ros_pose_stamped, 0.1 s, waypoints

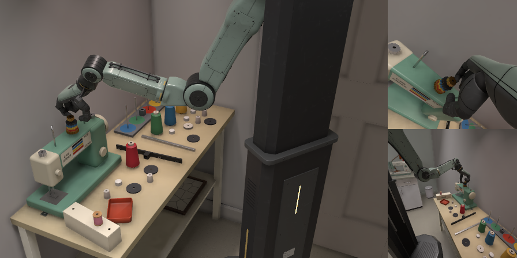R 485 466 275, 10 -13 -99, 81 59 0, 19, tips 22 31 128, 22 85 131, 8 53 89, -13 49 79. Base. Camera -919 763 1102, 74 -41 -54, -48 -88 0
pose: {position: {x: 0.4847, y: 0.4663, z: 0.2745}, orientation: {x: 0.451, y: 0.889, z: -0.036, w: 0.077}}
gripper: {position: 0.0191}
thumb: {thumb_x: 0.0222, thumb_y: 0.0307, thumb_z: 0.1285}
index: {index_x: 0.0222, index_y: 0.0852, index_z: 0.1314}
middle: {middle_x: 0.0079, middle_y: 0.0525, middle_z: 0.0894}
ring: {ring_x: -0.0133, ring_y: 0.0485, ring_z: 0.0794}
base: {forward: 0.0000, left: 0.0000, turn_left: 0.000}

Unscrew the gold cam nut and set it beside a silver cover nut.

pose: {position: {x: 0.4877, y: 0.4835, z: 0.2740}, orientation: {x: 0.448, y: 0.890, z: -0.039, w: 0.077}}
gripper: {position: 0.0169}
thumb: {thumb_x: 0.0222, thumb_y: 0.0309, thumb_z: 0.1279}
index: {index_x: 0.0233, index_y: 0.0801, index_z: 0.1302}
middle: {middle_x: 0.0079, middle_y: 0.0525, middle_z: 0.0895}
ring: {ring_x: -0.0134, ring_y: 0.0483, ring_z: 0.0787}
base: {forward: -0.0001, left: 0.0000, turn_left: 0.001}
